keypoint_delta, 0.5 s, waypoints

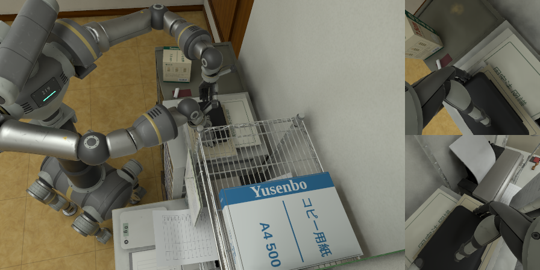R 131 979 578, 30 74 61, 35 51 -79, 81, tips 13 -10 103, 18 91 104, 3 93 104, -11 92 102, -24 88 86. L 137 975 699, 19 72 -67, 19 -69 -70, 81, tips 13 10 103, 18 -91 104, 4 -93 105, -11 -92 102, -24 -88 86. Camera 2171, 8 87 49, 100 -10 0

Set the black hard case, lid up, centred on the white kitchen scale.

R500478502500502496496496508i500497501m500494501r500497501 L500478498500498500500499499i500503501m500505501r500504501
